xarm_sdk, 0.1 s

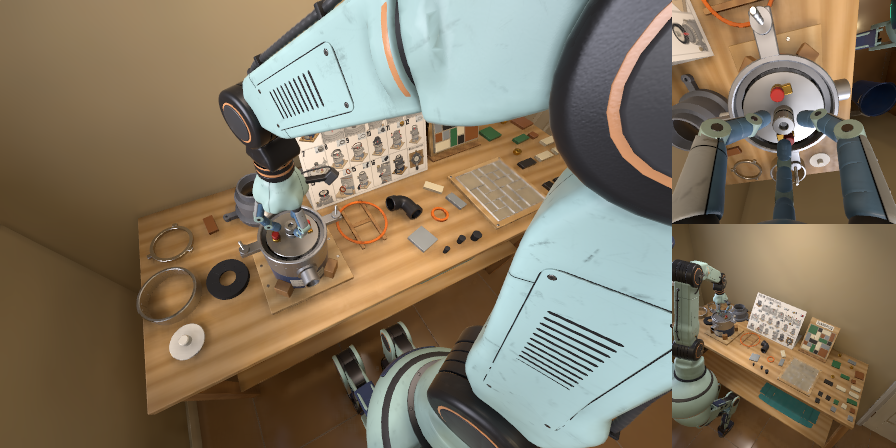R 350 143 197, 0 1 -100, -75 66 1, 35, tips 0 -26 147, 22 13 147, -22 13 146. Base. Camera 43 180 637, 50 -23 -83, -42 -91 0
arm.set_servo_cartesian([349.8, 142.7, 197.1, 179.5, 0.3, -131.3])
arm.set_gripper_position(210)
arm.move_thumb(0.0, -25.7, 146.7)
arm.move_index(21.7, 12.6, 146.6)
arm.move_middle(-22.1, 13.1, 146.4)
base.move(0.0, 0.0, 0.0)

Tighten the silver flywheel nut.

arm.set_servo_cartesian([349.7, 142.5, 197.2, 180.0, 0.3, -103.8])
arm.set_gripper_position(209)
arm.move_index(22.0, 12.8, 146.8)
arm.move_middle(-22.2, 13.2, 146.3)
